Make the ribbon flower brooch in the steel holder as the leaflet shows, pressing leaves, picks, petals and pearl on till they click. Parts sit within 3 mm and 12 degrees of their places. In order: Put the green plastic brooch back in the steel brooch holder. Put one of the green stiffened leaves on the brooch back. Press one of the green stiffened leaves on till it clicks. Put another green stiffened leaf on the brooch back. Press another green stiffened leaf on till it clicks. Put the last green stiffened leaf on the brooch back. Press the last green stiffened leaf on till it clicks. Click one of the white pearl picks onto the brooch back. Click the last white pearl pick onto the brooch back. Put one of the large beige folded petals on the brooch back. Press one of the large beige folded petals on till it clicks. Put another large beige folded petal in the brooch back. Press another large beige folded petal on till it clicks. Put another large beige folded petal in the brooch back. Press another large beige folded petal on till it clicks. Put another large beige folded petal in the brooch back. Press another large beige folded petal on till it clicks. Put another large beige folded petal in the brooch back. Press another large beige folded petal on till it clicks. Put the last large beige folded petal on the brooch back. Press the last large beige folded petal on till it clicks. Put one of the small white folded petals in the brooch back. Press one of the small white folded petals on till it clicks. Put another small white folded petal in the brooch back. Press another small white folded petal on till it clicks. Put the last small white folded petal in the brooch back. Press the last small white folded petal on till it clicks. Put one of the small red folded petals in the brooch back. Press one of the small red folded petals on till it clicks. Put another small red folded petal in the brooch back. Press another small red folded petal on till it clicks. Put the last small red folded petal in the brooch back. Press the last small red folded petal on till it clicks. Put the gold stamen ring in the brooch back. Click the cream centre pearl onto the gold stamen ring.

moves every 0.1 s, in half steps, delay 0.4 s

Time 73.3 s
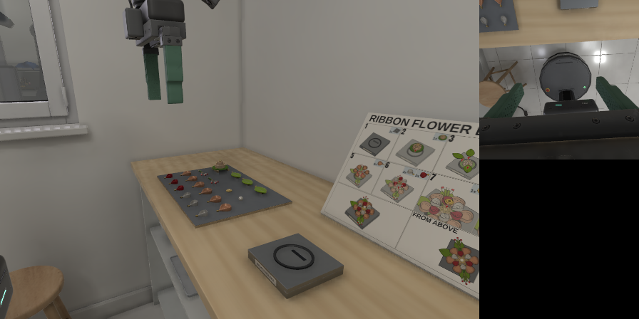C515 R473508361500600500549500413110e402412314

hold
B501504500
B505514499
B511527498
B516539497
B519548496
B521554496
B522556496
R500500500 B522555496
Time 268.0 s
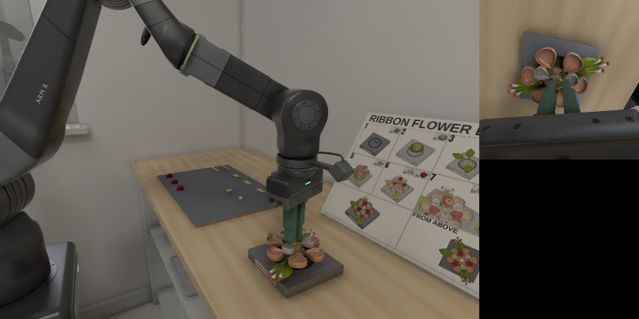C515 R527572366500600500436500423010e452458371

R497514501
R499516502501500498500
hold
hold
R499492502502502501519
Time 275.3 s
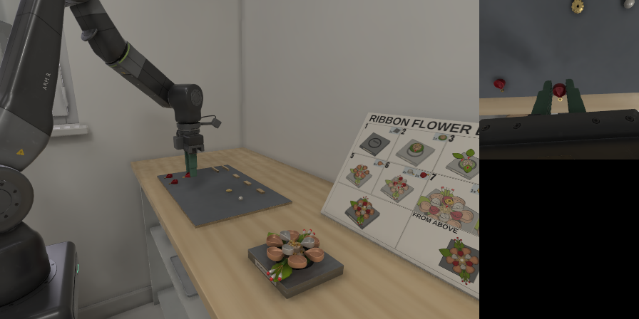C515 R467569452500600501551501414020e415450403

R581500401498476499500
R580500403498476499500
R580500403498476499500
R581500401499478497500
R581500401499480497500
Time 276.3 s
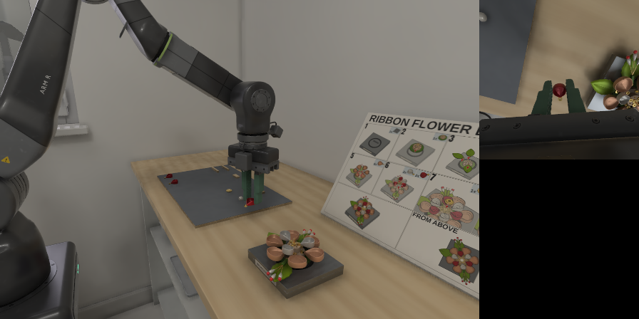C515 R511569399500600501580501439020e438453385

R539508451499496497500
R518516476
R505520491
R500514500
R499504502
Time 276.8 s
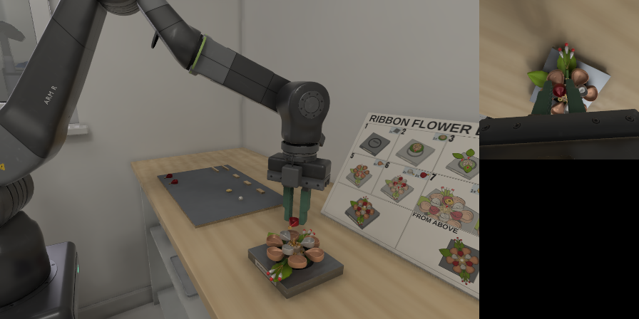C515 R531570376499600501585501448020e452459376

hold
hold
hold
hold
R495498504
hold
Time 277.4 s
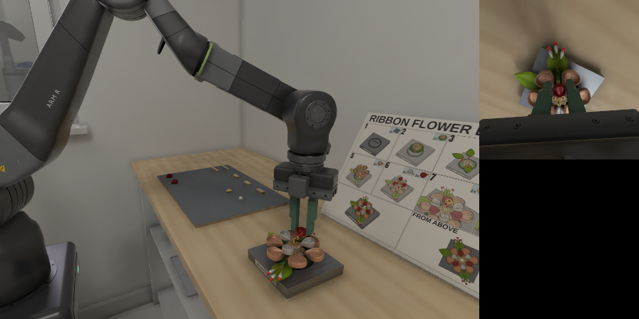C515 R532573374500600500585500448020e456462375

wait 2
R498502499
R498504499
R498506499
R498504499
R497504501
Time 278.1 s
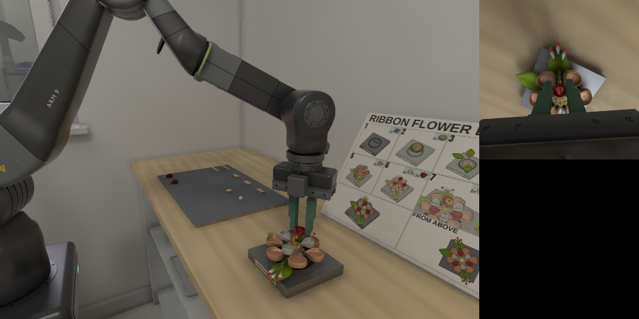C515 R532573375500600500585500448020e455461375

R497504501
hold
hold
hold
R498498499500500500504
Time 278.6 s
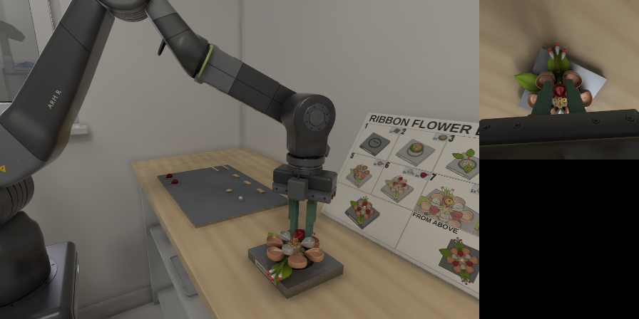C515 R532575375500600500585500448020e456462375

hold
R497492501
R497482501
R497480498500524500500
R492488491500566500500
R488496484500594500486
R487500483500602500500
R487500486500604500500
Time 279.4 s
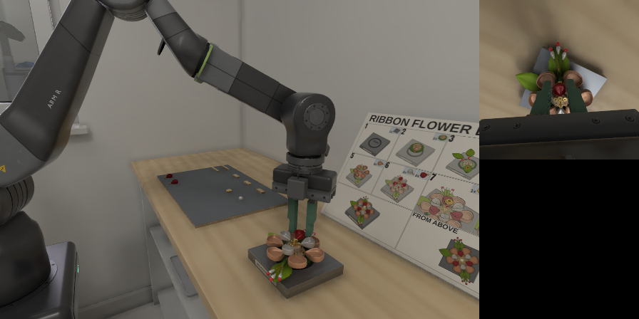C515 R532573375500600500585500448024e456462375

R487500486500604500500
R488498484500604500500
R488498484500604500500
R489504487500580500500
R494512494500538500500
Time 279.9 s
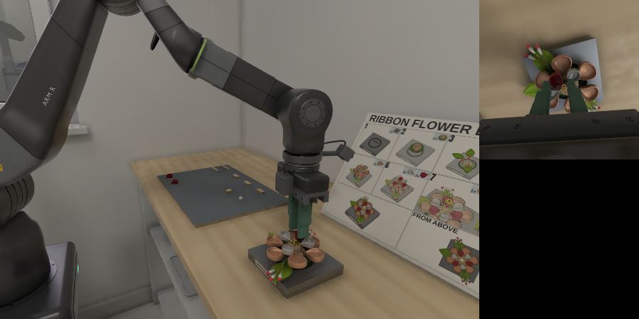C515 R530572371500600500521500402024e454460373

R498514499
R499512502
R497510501500500500500
R497514501
R497516501
